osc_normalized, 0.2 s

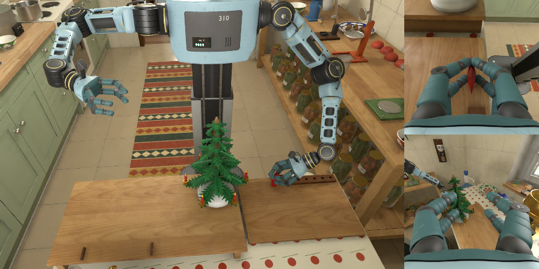R 420 -292 478, 42 89 -21, 91 -42 0, 50, tips 19 -33 131, 19 33 131, -19 33 131, -19 -33 131. L 375 240 63, 6 -82 -58, -100 -7 0, 0, tips 19 6 130, 19 -7 130, -19 -12 130, -19 13 130. Base. Camera 1088 -27 948, -74 -2 -67, 0 100 -2

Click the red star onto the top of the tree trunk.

[0.000, 0.000, 0.000, 0.000, 0.000, 0.000, 0.11, 0.000, 0.000, 0.000, 0.000, 0.000, 0.000, 0.000, 0.000, 0.000, 0.000, 0.000, 0.000, 0.003, 0.003, 0.050, 0.000, 0.000, 0.000, 1.00, 0.000, 0.000, 0.000, 0.000, 0.000, 0.000, 0.000, 0.000, 0.000, 0.000, 0.000, 0.000, 0.000, 0.000, 0.000]
